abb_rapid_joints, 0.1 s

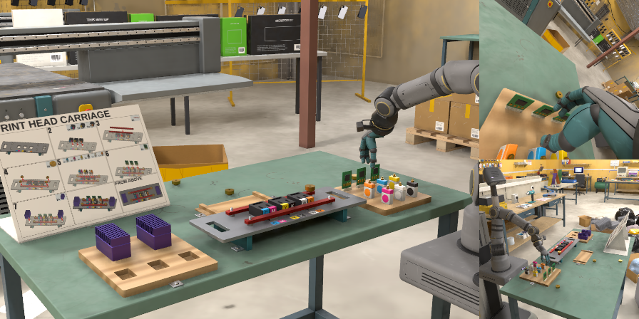R joints -131 16 -126 124 -12 35 43, 441 20 922, -1 0 -100, 89 -46 -1, 42, tips 12 12 105, 20 66 105, 6 67 105. Torso joints 428. Base. Camera -735 1276 1390, 79 -55 -26, -57 -82 -1
MoveAbsJ [-130.9,16.2,-126.1,124.1,-11.8,35.5,42.7], vmax, fine, tool0;
g_MoveTo 41.7;
Set_thumb [12.1,12.0,104.7];
Set_index [20.3,66.0,105.0];
Set_middle [5.6,66.7,105.5];
Set_torso [428.0];
Set_base [0.0,0.0,0.0];

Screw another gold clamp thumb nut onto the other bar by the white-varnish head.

MoveAbsJ [-124.1,-3.1,-123.8,113.3,-23.1,30.8,31.2], vmax, fine, tool0;
g_MoveTo 42.1;
Set_thumb [11.4,11.7,104.1];
Set_index [20.2,65.9,105.0];
Set_middle [5.5,67.4,105.1];
Set_base [-0.1,-0.2,0.0];
